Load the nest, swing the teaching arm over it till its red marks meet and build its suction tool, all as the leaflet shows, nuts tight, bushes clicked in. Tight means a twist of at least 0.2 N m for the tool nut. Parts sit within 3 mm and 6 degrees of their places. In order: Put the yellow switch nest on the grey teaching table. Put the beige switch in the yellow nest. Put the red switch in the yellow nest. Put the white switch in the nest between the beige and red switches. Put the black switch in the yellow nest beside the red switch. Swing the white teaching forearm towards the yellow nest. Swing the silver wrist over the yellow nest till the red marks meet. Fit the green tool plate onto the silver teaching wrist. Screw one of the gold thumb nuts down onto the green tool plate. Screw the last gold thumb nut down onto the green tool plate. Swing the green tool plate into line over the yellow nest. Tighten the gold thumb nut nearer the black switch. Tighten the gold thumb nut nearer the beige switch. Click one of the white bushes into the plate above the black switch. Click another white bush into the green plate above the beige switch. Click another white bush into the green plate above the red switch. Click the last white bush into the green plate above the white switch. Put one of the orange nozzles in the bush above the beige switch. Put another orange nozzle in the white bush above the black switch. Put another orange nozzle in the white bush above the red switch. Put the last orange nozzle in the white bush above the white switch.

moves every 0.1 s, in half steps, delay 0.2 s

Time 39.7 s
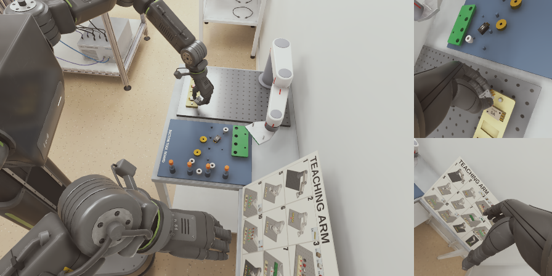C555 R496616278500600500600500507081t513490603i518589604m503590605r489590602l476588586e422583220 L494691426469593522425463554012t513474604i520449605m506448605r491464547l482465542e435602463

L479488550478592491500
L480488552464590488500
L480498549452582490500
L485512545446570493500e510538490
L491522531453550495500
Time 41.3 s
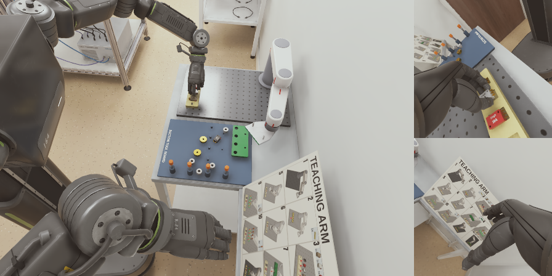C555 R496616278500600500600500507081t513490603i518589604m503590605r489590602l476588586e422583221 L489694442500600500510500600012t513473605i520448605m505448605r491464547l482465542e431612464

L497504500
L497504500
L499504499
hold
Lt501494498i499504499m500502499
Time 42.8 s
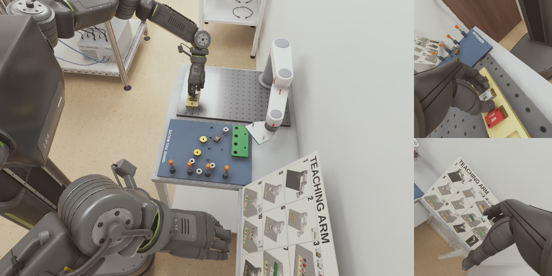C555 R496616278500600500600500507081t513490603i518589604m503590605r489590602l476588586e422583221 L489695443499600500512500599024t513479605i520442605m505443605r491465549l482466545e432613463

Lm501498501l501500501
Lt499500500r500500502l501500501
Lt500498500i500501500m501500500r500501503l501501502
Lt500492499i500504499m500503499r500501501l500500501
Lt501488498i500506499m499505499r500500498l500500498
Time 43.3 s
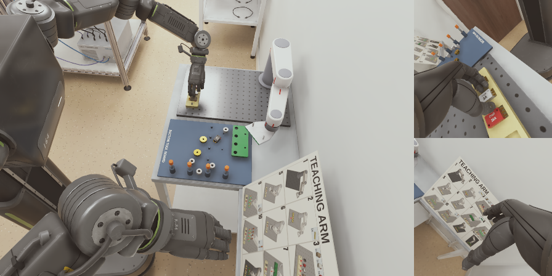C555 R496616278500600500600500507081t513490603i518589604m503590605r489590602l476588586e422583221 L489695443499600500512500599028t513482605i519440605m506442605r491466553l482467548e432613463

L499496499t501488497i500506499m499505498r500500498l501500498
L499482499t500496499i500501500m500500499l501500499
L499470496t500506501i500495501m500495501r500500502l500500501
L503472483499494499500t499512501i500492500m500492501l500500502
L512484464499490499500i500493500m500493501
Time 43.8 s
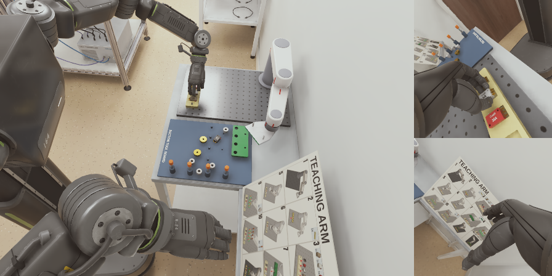C555 R496616279500600500600500507081t513490603i518589604m503590605r489590602l476588586e422583221 L489694443499600500512500599014t513472603i519445605m505446604r492466553l482467547e432613463

L524494438500482500500r500500502
L535502415500474500500r500500501l500500501e523498486
L544504389500466500500e529498481
L550504372500460500500e539500474
L553504361499456499500e546500467
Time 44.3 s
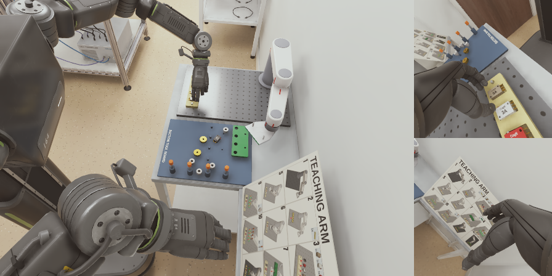C555 R496616279500600500600500507081t513490603i518589604m503590605r489590602l476588586e422583221 L493692432499600500502500600034t512484604i519437605m505437605r492466555l482467550e432612463

L553504356499454499500e555500459
L553504356499456499500e561496451
L553504358500456497500e566492442
L547502375500462497500e568488438
L541502395499468496500e559484441
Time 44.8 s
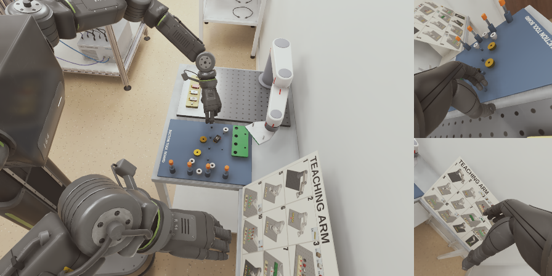C555 R496615278500600500600500507081t513490603i518589604m503590605r489590602l476588586e422583221 L504693405498600501472499596034t512484604i519437605m505437605r492466555l482467550e442611456

L529500423497476497500
L518500447499482499500
L511498471
hold
hold
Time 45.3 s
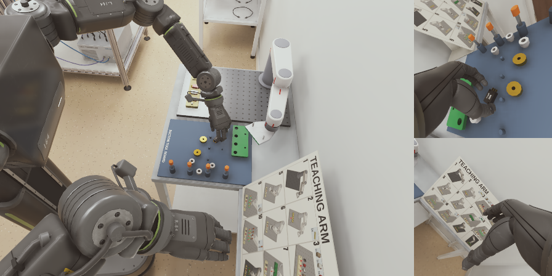C555 R496616278500600500600500507081t513490603i518589604m503590605r489590602l476588586e422583221 L511694387499600500454499589034t512484604i519437605m505437605r492466555l482467550e453608446

hold
hold
L497508500500502500500
L497518500500504500500
L499526501
L499526501t500498500i500502500m500503500
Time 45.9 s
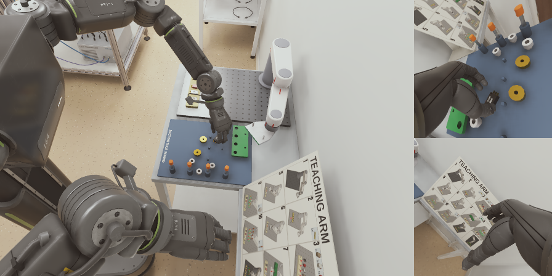C555 R496616278500600500600500507081t513490603i518589604m503590605r489590602l476588586e422583220 L512694386499600500453499589034t512484604i519437605m505437605r492466555l482467550e454608444

L499518501t500495500i500504500m500505500
L497510500499496499500
L497502500i501504500m500505500
Lt500497500i501503500m500505500
Li500503500m500505500
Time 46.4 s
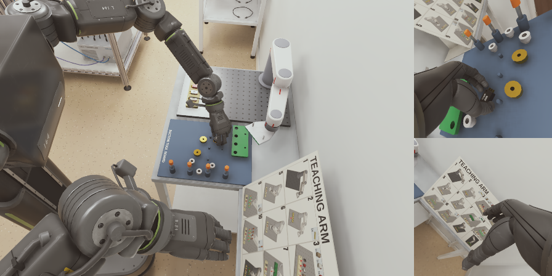C555 R496616278500600500600500507081t513490603i518589604m503590605r489590602l476588586e422583220 L512698386499600500454500589026t512480604i519440605m505442605r492466555l482467550e454612443

Lt500497500i500504500m500505500
Lt500497500m500505500
Lt500497500i500504500m500505500
Lt500497500i500504500m500504500
Lt500501500i500504500m500500499
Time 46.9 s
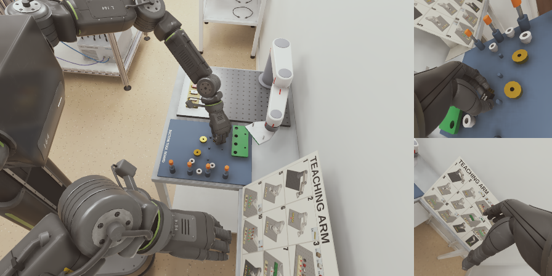C555 R496616278500600500600500507081t513490603i518589604m503590605r489590602l476588586e422583220 L512698386499600500453500588017t512477604i520445605m505449605r492466555l482467550e454612443

L497492500t500497500i499500500m500502499
L497480500t501492498i499501499m500504498r500500499l500500499
L499468501t501488497i499502499m500505498r500500497l501500498
L499460501
L497464500i500504499m500506498l501499498
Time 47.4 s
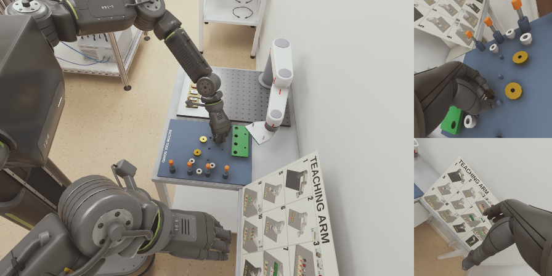C555 R496616278500600500600500507081t513490603i518589604m503590605r489590602l476588586e422583220 L512697386499600500453500588015t512476605i520447605m505450605r492466555l482467550e454611444

Lr500500498l501500498
L497488500m499507498r500500498
Lt500490497i499504499m499507497r500500498l500500498
Lr500500498l500500498
Lr500500498
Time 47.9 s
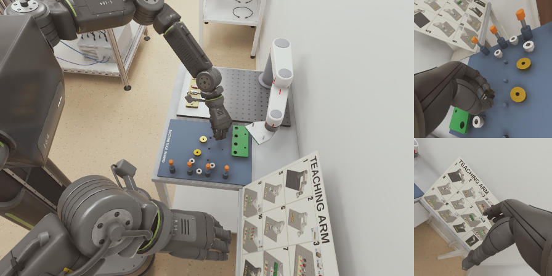C555 R496616278500600500600500507081t513490603i518589604m503590605r489590602l476588586e422583220 L512692386499600500453500588013t513475604i520448605m505451606r492466551l483467546e454607445

L499498499t501489497r500500498l500500498
L499498493500502500500 B500501501
L500498483 B501504504
L501498472500504500500t500489497r500499499l500499499e518496478 B502507507
L501500460500504500500 B502509510
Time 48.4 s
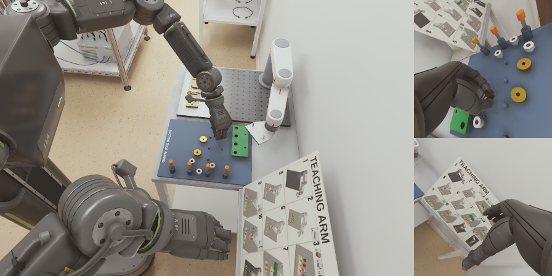C555 R496616279500600500600500508081t513490603i518589604m503590605r489590602l476588586e422583221 L512692386499600500453500588013t513475604i520448605m505451605r492466549l482467544e454607445

L501500449500506500500 B503511512
L500500439500506500500 B503513513
L502498432500508500500r500499499l500499500 B503514513
L502498429500508500500 B503514514
L502498429500508500500e529498450 B503514514
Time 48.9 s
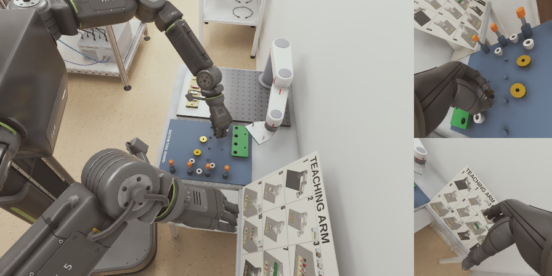C555 R500616290500600500599500512081t513490603i518589604m503590605r489590602l476588586e428583228 L512692388499600500453500588013t513475604i520448605m505451605r492465548l482466543e455606448

L502498432500506500500 B503513513
L500498439499506499500 B503512512
L500498448 B502510510
L500498459499504499500 B502507507
L496498470 B501504504
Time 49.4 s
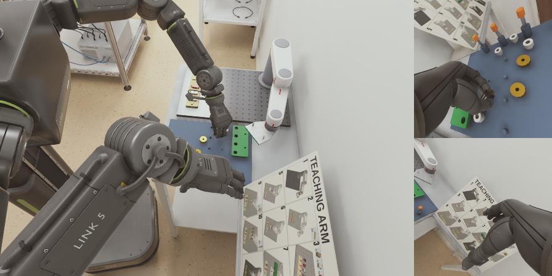C555 R503616302500600500599500516081t513490603i518589604m503590605r489590602l476588586e434583238 L512692388499600500453499588013t513475604i520448605m505451605r492465547l482465543e457606450

L499498482
hold
hold
hold
hold
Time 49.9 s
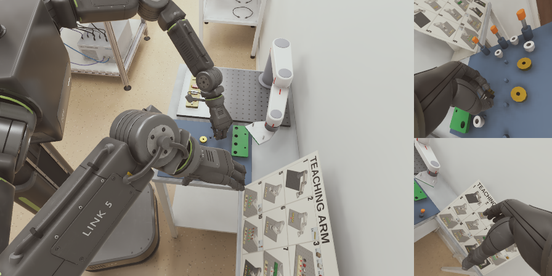C555 R503616306500600500598500518081t513490603i518589604m503590605r489590602l476588586e436583241 L512692386499600500453500588013t513475604i520448605m505451605r492465547l482465543e457606449

L497498506
L492498518500506500500t499489497r499499500
R499498499 L486496535500514497500
L480496560500524497500
L473494584500532500500
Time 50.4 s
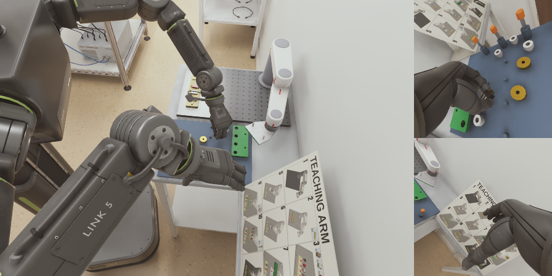C555 R504616306500600500598500518081t513490603i518589604m503590605r489590602l476588586e436583241 L512692387499600500454500589013t512475604i520448605m505451605r491464547l482465543e457607450

R499498501 L466494610500542500500e447532567
L462492628500548500500e443528565
L457492638500554500500e449520557
L457492640499556501500e454514547
L457492643499556501500e461510537
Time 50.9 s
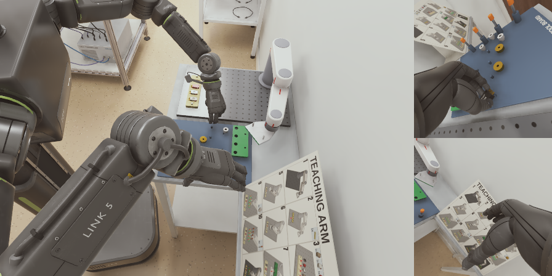C555 R504616305500600500598500518081t513490603i518589604m503590605r489590602l476588586e436583241 L507691403500600500475500597013t512475604i520448605m505451605r491464547l482465543e448612462

L457492643499556501500e471506528
L457490643499556501500e475502521
L457490643501556501500e486500514
R497498500 L457492640501554501500e496498507
L457496635501552501500e507482499
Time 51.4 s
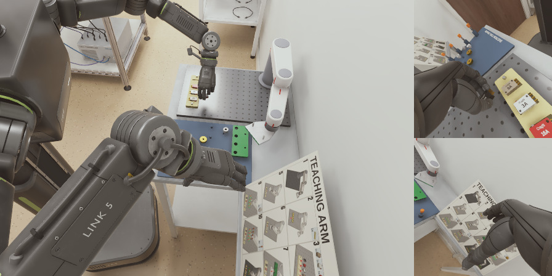C555 R504616305500600500598500518081t513490603i518589604m503590605r489590602l476588586e436583241 L498689435501600499517501599013t512475604i520448605m505451605r491464547l482465543e440614470

L463508612500546503500e524476482
L474518588501536501500e542474468
L485526556e539486466
L492526532503512500500
L497518514
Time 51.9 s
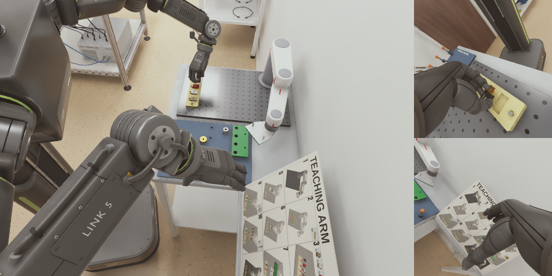C555 R504615305500600500598500518081t513490603i518589604m503590605r489590602l476588586e436583241 L491691458500600498547502588013t512475604i520448605m505451605r491464547l482465543e441611470

hold
hold
hold
L497500500
hold
L496500498498496504500e512498486
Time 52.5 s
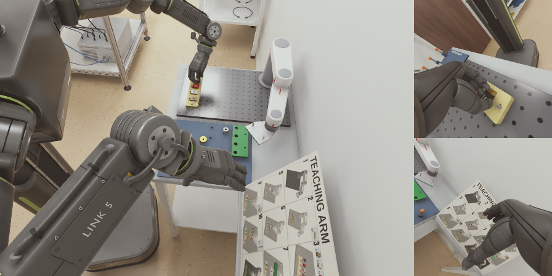C555 R504615305500600500598500518081t513490603i518589604m503590605r489590602l476588586e436583241 L490694461500600499550501587013t512475604i520448605m505451605r491464547l482465543e444611467

L493500498497490508500e525488474
L493498498497486508500
L496498498e517492483
L496500498e512498489
L496500498499498501500
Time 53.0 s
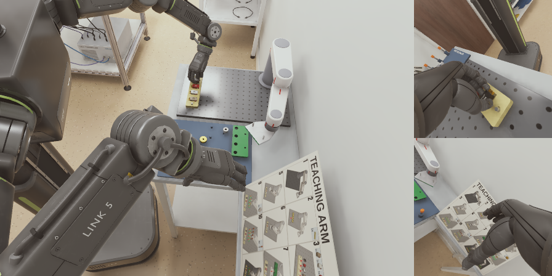C555 R504615305500600500598500518081t513490603i518589604m503590605r489590602l476588586e436583241 L490694460496600498546504589013t512475604i520448605m505451605r491464547l482465543e447610464

hold
hold
hold
hold
L497490500
L497482500t501489497
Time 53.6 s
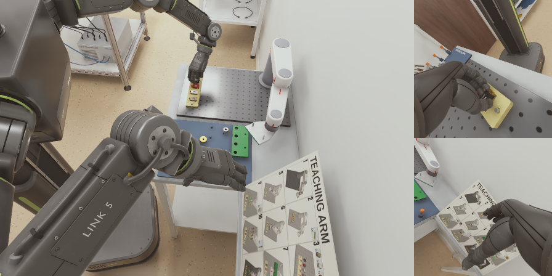C555 R504615305500600500598500518081t513490603i518589604m503590605r489590602l476588586e436583241 L489694460495600497544505590013t512475604i520448605m505451605r491464547l482465543e448609463

hold
hold
hold
hold
hold
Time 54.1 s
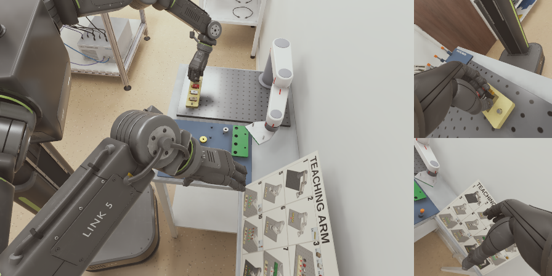C555 R504615305500600500598500518081t513490603i518589604m503590605r489590602l476588586e436583241 L489692460495600497544505590013t512475604i520448605m505451605r491464547l482465543e447607464

L494498503 B500500499
L490498504500498500500 B500502496
L483498508500496500500 B501503491
L476498512500494500500 B501504487
L468498516500492500500 B501506484
L464498518500490500500 B502507481
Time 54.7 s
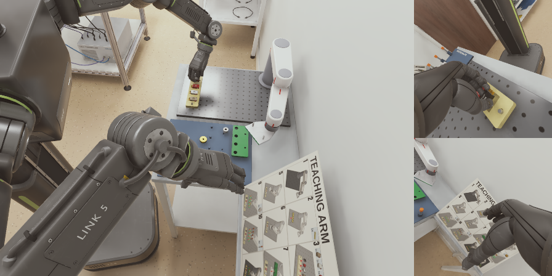C555 R503615304500600500599500516081t513490603i518589604m503590605r489590602l476588586e434583240 L490692460495600497545505589013t512475604i520448605m505451605r491464547l482465543e448607465

L461498520500490500500 B502507480
L461500520500490500500 B501507481
L463498519500490500500 B501506482
L464498518500490500500 B502505484
L471498513 B501504488
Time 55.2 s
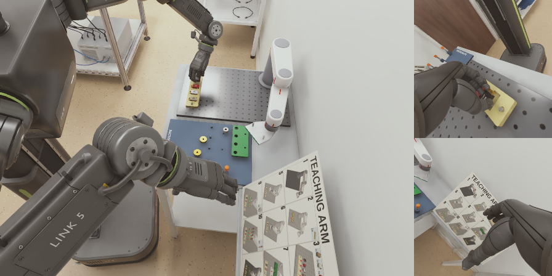C555 R499615299500600500600500509081t513490603i518589604m503590605r489590602l476588586e426583241 L490692460495600498545504589013t512475604i520448605m505451605r491464547l482465543e450603471

L480498508 B501503492
L486498505500498500500
hold
hold
hold
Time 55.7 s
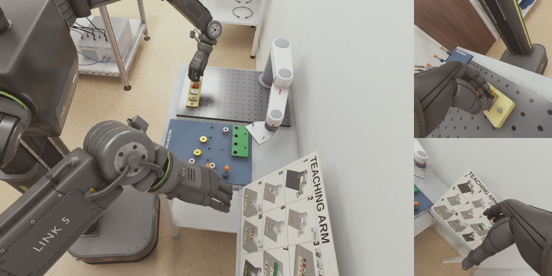C555 R497615297500600500600500505081t513490603i518589604m503590605r489590602l476588586e422583241 L490692460495600498545504589013t512475604i520448605m505451605r491464547l482465543e450601474

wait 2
L499502501
L500506500499500499500
L500510500496500498500
L500510500
L500508503e496520501
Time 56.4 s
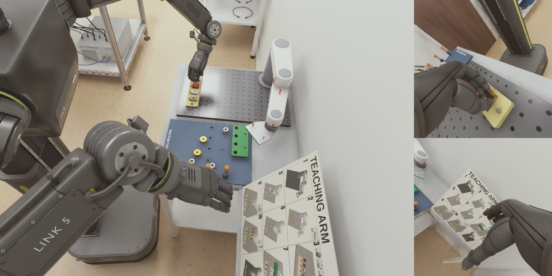C555 R497615297500600500600500506081t513490603i518589604m503590605r489590602l476588586e422583241 L489693460495600498544504590013t512475604i520448605m505451605r491464547l482465543e450601475

L499506501e494516503
L500506500e496516501
L500504500e497512500
hold
Lt501493498i500502499m500504498
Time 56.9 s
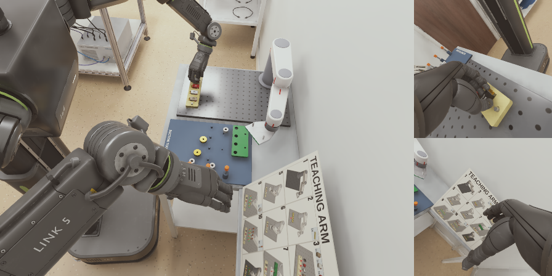C555 R497615297500600500600500506081t513490603i518589604m503590605r489590602l476588586e422583241 L490694461496600496544506589013t512475604i520448605m505451605r491464547l482465543e449604475

Lt500499500i500501500m500501500
Lt500501500i500499500m500499500
Lt500502500i500498500m500499500
Lt500502500i500498500m500498500
Lt500503500i500497500m500497500
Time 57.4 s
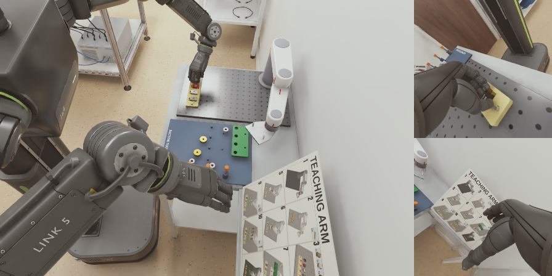C555 R497615297500600500600500506081t513490603i518589604m503590605r489590602l476588586e422583241 L490695460496600496544506589014t512475604i520447605m505450606r491464547l482465543e449605475

Lt500505500i500497500m500496499
Lt500506500i500498500
Lm500499500
Lt499505500
hold
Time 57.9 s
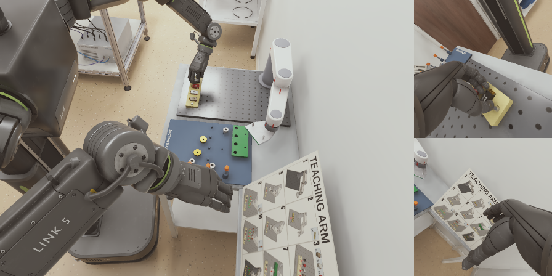C555 R497615297500600500600500506081t513490603i518589604m503590605r489590602l476588586e422583241 L490695460496600496544506589022t512479604i520443605m505445605r491464547l482465543e449605475

hold
Lt501497501i500503500m500505499r501502508l501502507
Lt502497501i500504500m500506499
Lt502496501i500504500m500505500
Lt502495500i500504500m500504500
Lt501494500i500504500m500499500
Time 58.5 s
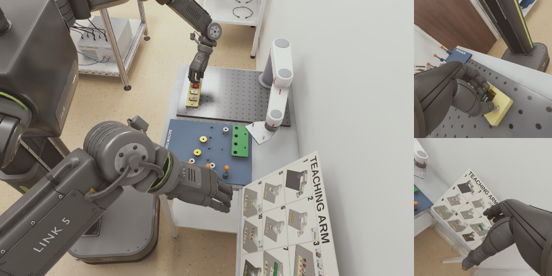C555 R497615297500600500600500506081t513490603i518589604m503590605r489590602l476588586e422583241 L490695460496600496544505589019t511480604i520446605m505450605r492466554l482467549e449605475

Lt501494500i500504500
Lt501498500i499500500m500502500
Lt501493498i499502499m500505499r500500499l500500499
Lt501492497i499503498r500500497l500500498
L499500501t501491498i500505499m500506498
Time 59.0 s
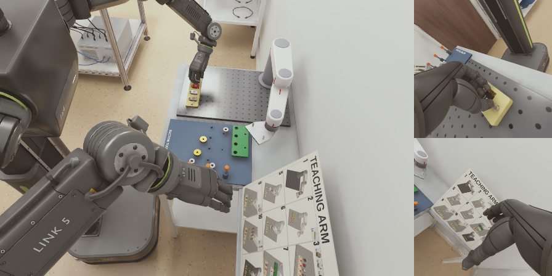C555 R497615297500600500600500506081t513490603i518589604m503590605r489590602l476588586e422583241 L490695461496600496544505589014t512476605i520449605m505450606r492466555l482467550e449605475

Ll500500498
Lr499500498l500500498
L500500500t500495499i499502500m500503499r500500499l500500499
Lt500499500i500499500m500501500r500500501l500500501
Lt500501500i500498500m500499500
Lt500502500i500498500m500498500r500500501
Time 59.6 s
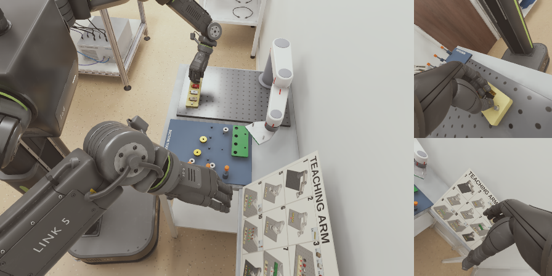C555 R497615297500600500600500506081t513490603i518589604m503590605r489590602l476588586e422583241 L490695461496600496544506589013t513476605i520450605m505451606r492466552l482467547e449605475

Lt500502499i500497499m500498499
Lt500503500i500497500m500497500
Lt500506500i500494500m500493500r500500501l500500501
Lt500506500m500493500r500500502
Lt500507500l500500501
Lm500498499
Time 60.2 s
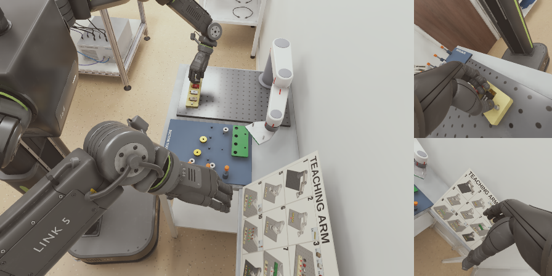C555 R497615297500600500600500506081t513490603i518589604m503590605r489590602l476588586e422583241 L490695461496600496544506589021t513478604i520444605m505445606r492466553l482467549e449605475

Lt500506501r500500501l500500501
L497500503
Lt501505501
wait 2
L497486503504500496500e481490515
L499470499509498492500t502506501e470482529
L509464489507490490500e471480528
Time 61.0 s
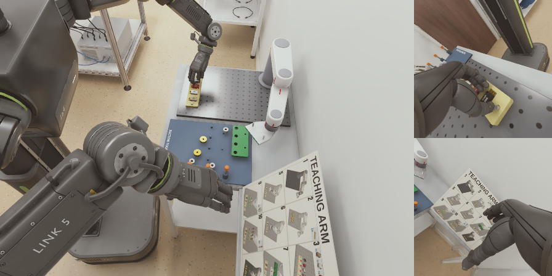C555 R497615297500600500600500506081t513490603i518589604m503590605r489590602l476588586e422583241 L490695460496600496544506589026t512481604i520442605m505441605r492466555l482467550e449605475

L520464475504482493500t502505500i500495500m500496500e483488517
L541462456503468497500t500507499i500490500m500491500e493502507
L559456441501456499500t499511499i500485500m500486500e499504501
L577448424500444500500t499513500i500484500m500484500e504506496
L588438413499434499500t499509500e510506493
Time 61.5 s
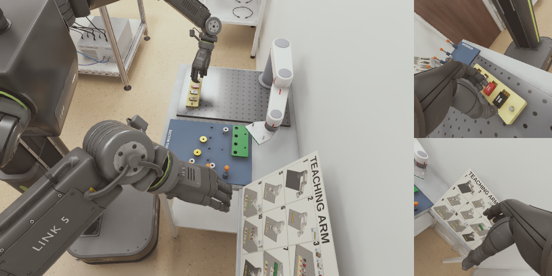C555 R497615297500600500600500506081t513490603i518589604m503590605r489590602l476588586e422583241 L495688456500600500534500594042t513490605i520435605m505435605r492466555l482467550e445603479

L596434403499428499500t500504500e517500486
L599430401499426499500
L601428398499426499500
L601428398497424497500
L601430398497424497500
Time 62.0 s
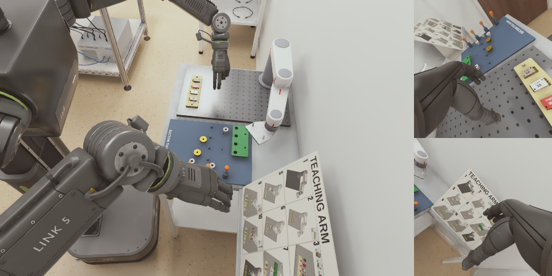C555 R497615297500600500600500506081t513490603i518589604m503590605r489590602l476588586e422583241 L513676439499600501489499599066t513500604i520422605m505422605r492466555l482467550e447602477

L601430398499424496500e557440435
L601430398500424497500e560436421
L601428398500424497500e560434407
L601428398499426496500e559446397
L601428398499426496500e558458384
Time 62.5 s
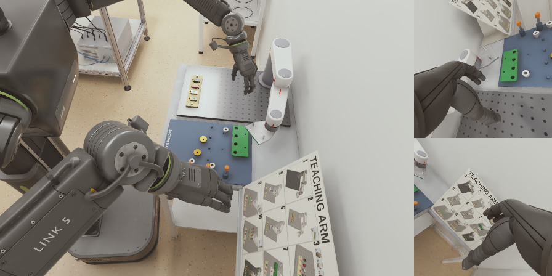C555 R497615297500600500600500506081t513490603i518589604m503590605r489590602l476588586e422583241 L532664421499600501445499583066t513500604i520422605m505422605r492466555l482467550e457593467

L601430398499424496500e555470370
L599440401500426497500e551494360
L581490417502440496500e543532374
L557546441502456496500e532568400
L532584467502474496500e520586437
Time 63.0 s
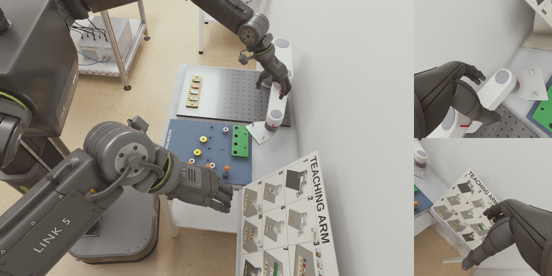C555 R497615297500600500600500506081t513490603i518589604m503590605r489590602l476588586e422583241 L554650399498600500409499541066t513500604i520422605m505422605r492466555l482467550e469585444

L513594488500486497500e509584461
L503578500e502560476
L497558503
L497534503
hold
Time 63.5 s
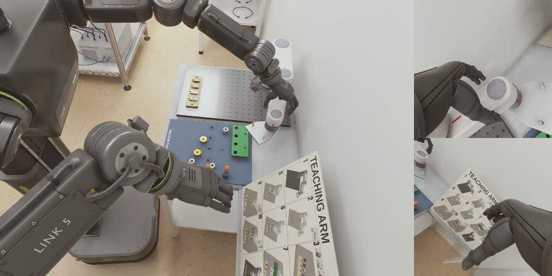C555 R497615297500600500600500506081t513490603i518589604m503590605r489590602l476588586e422583241 L560664393499600500404499527066t513500604i520422605m505422605r492466555l482467550e473598431

hold
hold
hold
L496498501
hold
Lt500497500i500503500m500503500
